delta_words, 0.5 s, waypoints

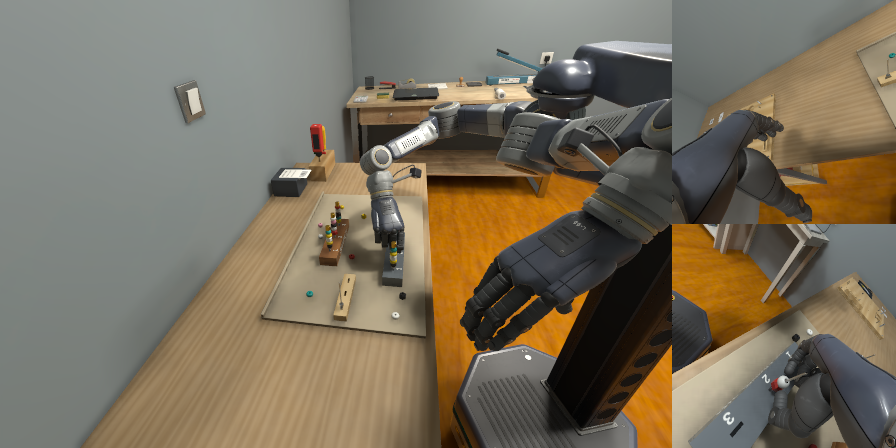R 111 543 696, 1 100 0, 14 -1 -99, 12, tips 17 27 106, 17 66 108, 6 43 73, -10 41 64, -21 39 58. L 189 314 260, 0 100 0, 99 0 15, 96, tips 15 12 123, 21 -106 124, 4 -106 125, -13 -107 122, -28 -104 102. Base. Camera 1402, -4 55 84, 100 8 0

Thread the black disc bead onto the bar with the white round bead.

R left 1 up 37t500500500i500500500m500500501r500500501l500500501 L right 0 tipaway 0 B500500500
